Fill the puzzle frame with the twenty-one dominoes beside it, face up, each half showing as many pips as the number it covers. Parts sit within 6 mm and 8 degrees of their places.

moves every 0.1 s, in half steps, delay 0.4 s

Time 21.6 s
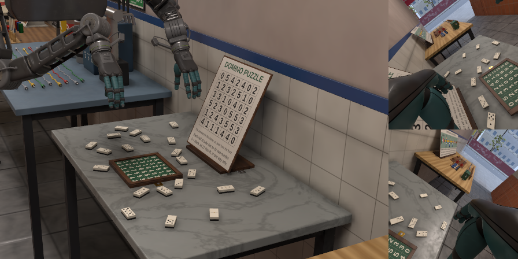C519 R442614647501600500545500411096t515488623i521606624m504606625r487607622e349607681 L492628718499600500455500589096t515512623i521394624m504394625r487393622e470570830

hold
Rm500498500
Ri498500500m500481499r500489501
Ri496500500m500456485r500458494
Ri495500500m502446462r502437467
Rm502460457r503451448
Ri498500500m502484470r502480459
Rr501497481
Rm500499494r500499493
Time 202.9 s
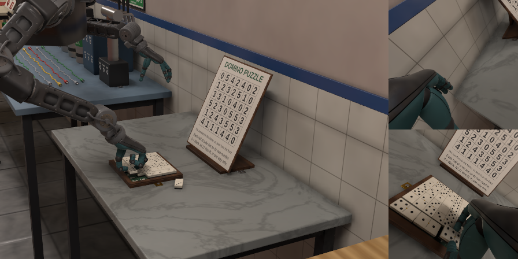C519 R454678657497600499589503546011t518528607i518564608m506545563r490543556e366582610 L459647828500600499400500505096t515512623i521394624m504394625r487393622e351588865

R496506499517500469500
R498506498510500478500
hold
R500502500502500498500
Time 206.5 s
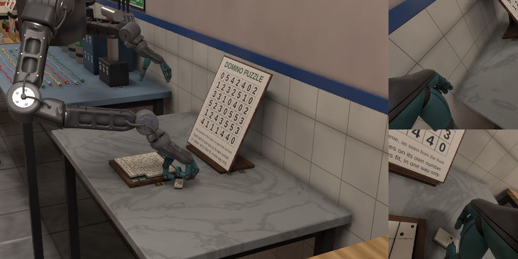C519 R493680645500600500600500495018t517524606i517570607m506544574r490540566e380615632 L459647828500600499400500505096t515512623i521394624m504394625r487393622e351588865

R500514500
hold
hold
Rt501506500i501495500
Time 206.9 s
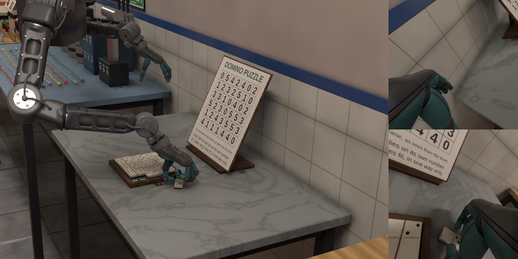C519 R492683646500600500600500495018t517523606i517570607m506544574r490540566e380616634 L459647828500600499400500505096t515512623i521394624m504394625r487393622e351588865

Rt500512500i501489501
Rt500511500i501489501
Rt500504500i500500499
Rt500498498i500498497r500500499
Rt501501497i501496496m500500497r500500497
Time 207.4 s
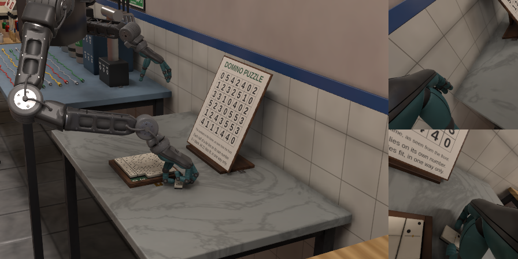C519 R492684646500600500600500495017t517525607i517569607m506544574r490540566e380617634 L459647828500600499400500505096t515512623i521394624m504394625r487393622e351588865

Rt500502497i501494497
R500496500m500500497r500500497
R500488500t500505498i501493498m500500497r500500497
R498470498500496500500m500500497
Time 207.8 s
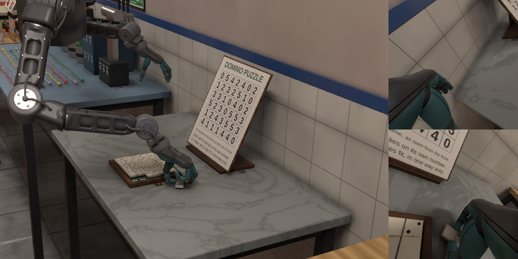C519 R492684646500600500600500495010t517529607i517566608m506544574r490540566e380617634 L459647828500600499400500505096t515512623i521394624m504394625r487393622e351588865

R494454501500488500500m500500497r500500497
R486454500500472500500m500500497
R476464502502454502500m500500497r500501497
R464478504502436502500
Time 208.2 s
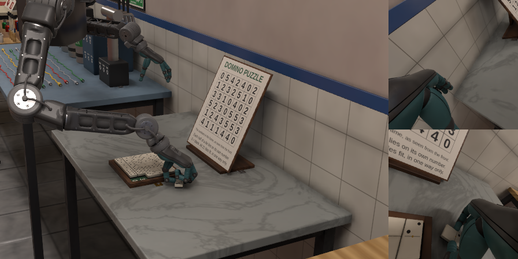C519 R492683646500600500600500495010t517528606i518565607m506544570r490540562e380616634 L459647828500600499400500505096t515512623i521394624m504394625r487393622e351588865

R458490505502426500500m500500497r500501498
R458498505502424502500e521428449
R460498505502422502500e520458474
R460498505502420502500m500501499r500501499e516484489
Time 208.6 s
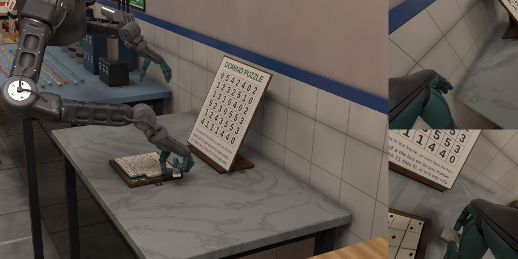C519 R489674647500600500599500516010t518528607i518564608m506544566r490541558e379607624 L459647828500600499400500506096t515512623i521394624m504394625r487393622e351588865

R458500505502420502500
R456500506502420502500
R458500505502420502500
R458500505502420502500
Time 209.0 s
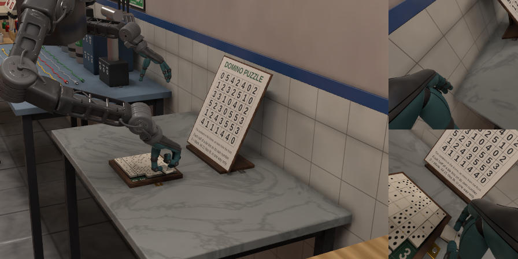C519 R480673648500600499575501566010t518528607i518564608m506544563r490542557e382592612 L459647828500600499400500506096t515512623i521394624m504394625r487393622e351588865

R458502505502420502500
R460506505502426502500
R467510506500434502500
R474514505500450502500
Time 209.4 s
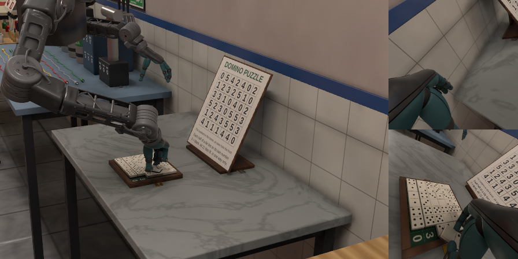C519 R471673650500600500524500597011t518528607i518564608m506545562r490543556e386592612 L459647828500600499400500505096t515512623i521394624m504394625r487393622e351588865

R484516503500468502500
R490510502500484502500
R496504501498494500500
hold
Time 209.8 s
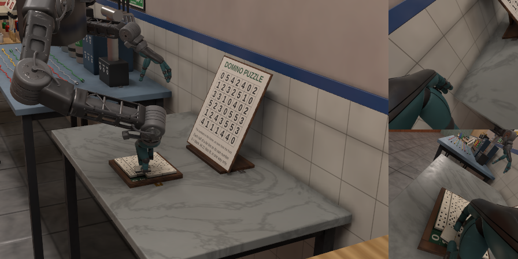C519 R463674651500600500470500595011t518528607i518564608m506545562r490543556e392595614 L459647828500600499400500505096t515512623i521394624m504394625r487393622e351588865

hold
R502506498498500498500
R500512498495498497500
R500514500
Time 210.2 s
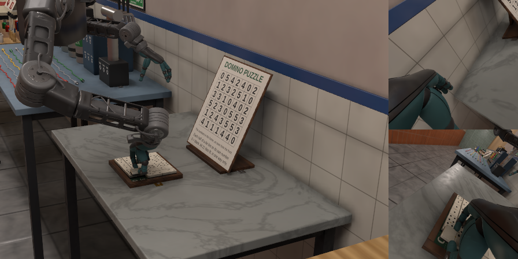C519 R460676652500600500455500589011t518528607i518564608m506545562r490543556e394596615 L459647828500600499400500505096t515512623i521394624m504394625r487393622e351588865

R501514504
R503510508
R504506509502500502500
R503506504516500509500
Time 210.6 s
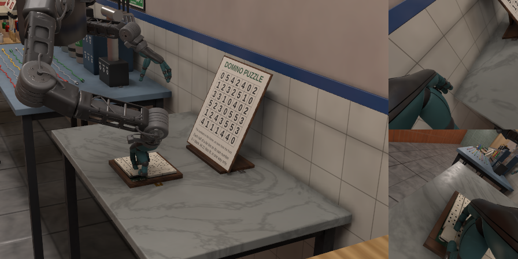C519 R461677651501600498454502589011t518528607i518564608m506545562r490543556e394596615 L459647828500600499400500505096t515512623i521394624m504394625r487393622e351588865

R502506498531500517500
R503504495529500515500
R502504498518500509500
R502502500509500504500
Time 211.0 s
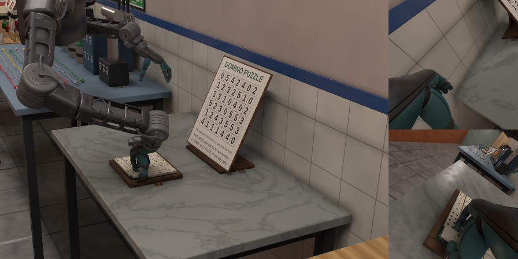C519 R461680652501600498454502589011t518528607i518564608m506545562r490543556e395598616 L459647828500600499400500506096t515512623i521394624m504394625r487393622e351588865

hold
hold
R500498500t500504498i501495498
Rt500501499i500498499
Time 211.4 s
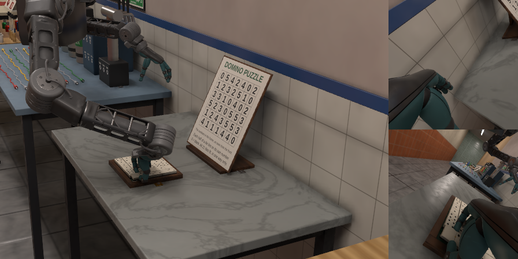C519 R461681653491598517455481587011t518528607i518564608m506545562r490543556e399602620 L459647828500600499400500505096t515512623i521394624m504394625r487393622e351588865

R500498500t500499500i500501500
R500496500t500496501i500503500
R500490500t499494500i499505500
R500482500t498487503i498516504m500499505r500499504
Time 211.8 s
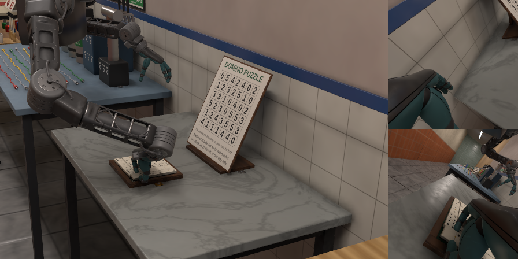C519 R461681653490598519455479587011t518528607i518564608m506545562r490543556e399603621 L459647828500600499400500505096t515512623i521394624m504394625r487393622e351588865

R505474503498504498500t497488504i498515505m500499506r500499505
R513466506498512498500t498491504m500501507r500500506
R531456513494526499500m500500506r500499506
R549448522489542496500m500500505
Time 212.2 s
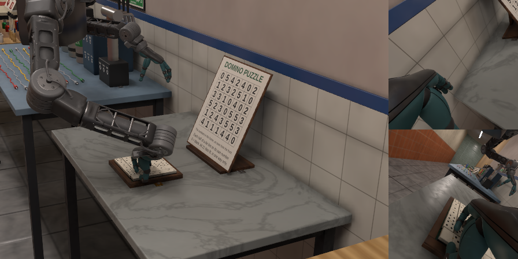C519 R461679653491598519455479587016t518525607i517567608m506545562r490543556e399602620 L459647828500600499400500505096t515512623i521394624m504394625r487393622e351588865

R566444529485558495500r500499503
R577442533483566497500m500500502e496480487
R577446535484564499500e504484491
R570454530486558499500
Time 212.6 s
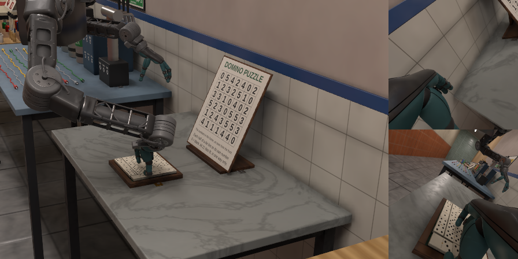C519 R464672654493598517464482592036t515512611i515582613m506544571r490541563e397599618 L459647828500600499400500505096t515512623i521394624m504394625r487393622e351588865

R551466523490544500500
R533478514494528501500
R518490507498514500500
hold
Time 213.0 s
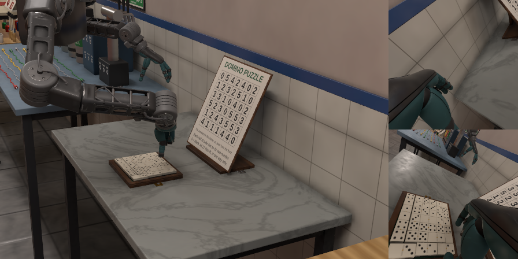C519 R480660660500600506508494600036t515512612i515582613m506544574r490540566e396596615 L459647828500600499400500506096t515512623i521394624m504394625r487393622e351588865

hold
hold
hold
hold
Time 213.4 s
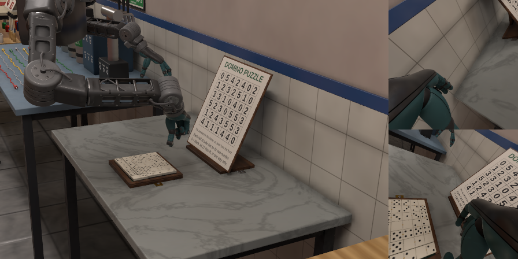C519 R488654663500600501531500595036t515512612i515582613m506544574r490540566e398596615 L459647828500600499400500505096t515512623i521394624m504394625r487393622e351588865

hold
hold
hold
hold
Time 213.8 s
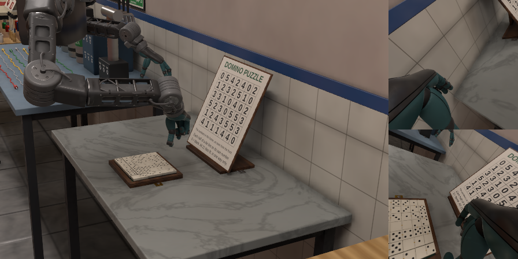C519 R488654663500600501531499595036t515512612i515582613m506544574r490540566e398596615 L459647828500600499400500505096t515512623i521394624m504394625r487393622e351588865

hold
hold
hold
hold
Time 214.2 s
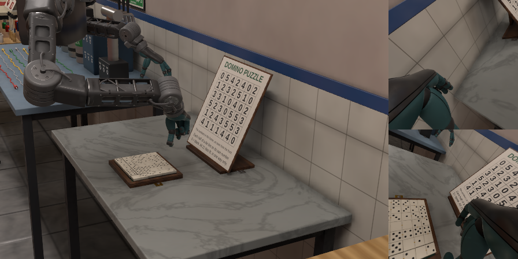C519 R488654663500600501531499595036t515512612i515582613m506544574r490540566e398596615 L459647828500600499400500505096t515512623i521394624m504394625r487393622e351588865

done
